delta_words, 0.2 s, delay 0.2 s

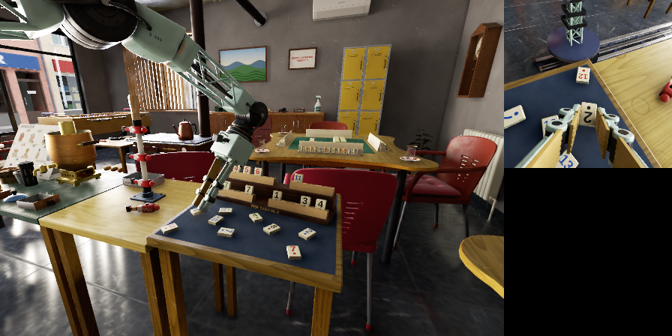R -164 322 692, -48 80 -35, -60 -1 80, 28. Base. Camera 370, 0 29 96, 100 1 0

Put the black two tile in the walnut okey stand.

R right 37 up 71 away 2 tipaway 13 ccw 4 tipright 7 close 4 B500500500
